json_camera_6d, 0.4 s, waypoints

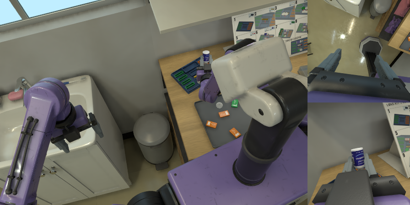R 250 -210 1201, 6 -81 58, 99 -3 -15, 31. L -205 107 724, 14 56 82, 91 -40 12, 94. Base. Camera 1827, -14 -56 -82
{"right": {"position": [0.250, -0.210, 1.201], "rotation": [-0.138, -0.585, -0.799, 0.988, -0.029, -0.149], "gripper": 0.031}, "left": {"position": [-0.205, 0.107, 0.724], "rotation": [-0.392, -0.727, 0.564, 0.909, -0.400, 0.116], "gripper": 0.094}, "base": [0.000, 0.000, 0.000]}

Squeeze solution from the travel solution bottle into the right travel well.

{"right": {"position": [0.250, -0.210, 1.201], "rotation": [-0.138, -0.585, -0.800, 0.988, -0.029, -0.149], "gripper": 0.001}, "left": {"position": [-0.205, 0.107, 0.724], "rotation": [-0.392, -0.727, 0.564, 0.909, -0.400, 0.116], "gripper": 0.094}, "base": [0.000, 0.000, 0.000]}
